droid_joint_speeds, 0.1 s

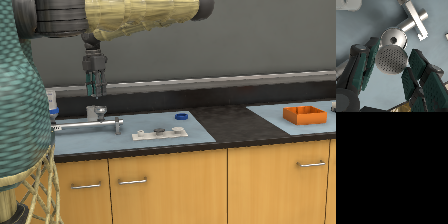R joints 94 50 76 111 88 79 105, 693 -207 1078, 0 0 -100, -71 -71 0, 45. Torso joints 845. Base. Camera -891 -430 1357, 97 -4 -23, -5 -100 -4

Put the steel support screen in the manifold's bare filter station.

[-0.03, 0.02, -0.02, -0.06, -0.02, -0.04, -0.07, 0.62, -0.001, 0.000, 0.000, 0.00]
